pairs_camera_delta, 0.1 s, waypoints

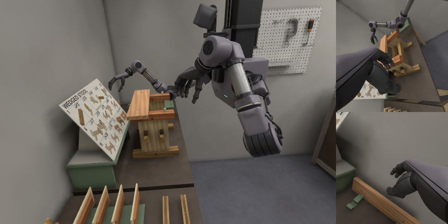R -360 -160 1270, -18 97 14, -95 -13 -29, 44, tips 15 37 124, 25 96 126, 5 96 125, -15 96 122, -40 102 103. L 86 -61 725, -19 93 33, 42 37 -83, 57, tips 15 -11 124, 24 -82 126, 5 -82 126, -14 -83 121, -36 -83 109. Base. Camera 1416, -5 -91 -40

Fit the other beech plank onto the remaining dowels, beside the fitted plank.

R: position x=-26 y=+85 z=+51 rotation rx=-1.3 ry=+12.5 rz=-1.6 grip=-1 thumb thumb_x=+0 thumb_y=+0 thumb_z=+0 index index_x=+0 index_y=-1 index_z=-1 middle middle_x=+0 middle_y=+0 middle_z=+0 ring ring_x=+0 ring_y=+0 ring_z=+0 little little_x=+0 little_y=+0 little_z=+1 | L: position x=+0 y=+0 z=+0 rotation rx=+0.5 ry=-0.2 rz=+0.0 grip=+1 thumb thumb_x=+0 thumb_y=+0 thumb_z=+0 index index_x=+0 index_y=+0 index_z=+0 middle middle_x=+0 middle_y=+0 middle_z=+0 ring ring_x=+0 ring_y=+0 ring_z=+0 little little_x=+0 little_y=+1 little_z=+0 | base forward=+0 left=+0 turn_left=+0.0
